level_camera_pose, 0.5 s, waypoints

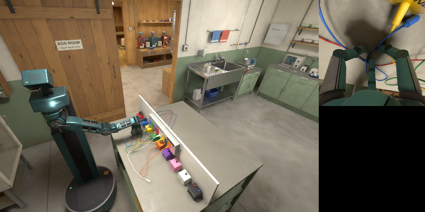R -200 1059 1068, 0 100 0, 31 0 -95, 37, tips 0 -27 152, 23 13 153, -23 13 152. Base. Camera 1943, 2 56 83, 100 -3 0
R450765517500600500531500405037t500500500i500500500m500500500 B500500500

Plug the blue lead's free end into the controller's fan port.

R450766517500600500531500405033t500503500i497498499m502499500
